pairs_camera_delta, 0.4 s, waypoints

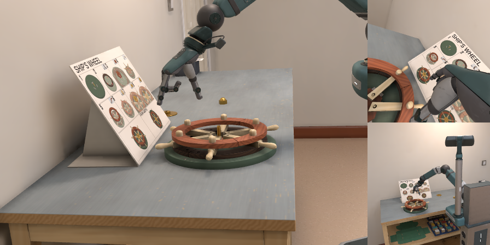R -12 -67 1374, 9 96 25, -95 16 -27, 70, tips 15 -10 124, 16 105 124, 6 44 79. Base. Camera 417, -7 -97 -25

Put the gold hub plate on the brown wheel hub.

position x=+1 y=+0 z=+12 rotation rx=+0.2 ry=-0.6 rz=+0.6 grip=-9 thumb thumb_x=+0 thumb_y=+7 thumb_z=+1 index index_x=-1 index_y=-13 index_z=+0 middle middle_x=+0 middle_y=+0 middle_z=-5
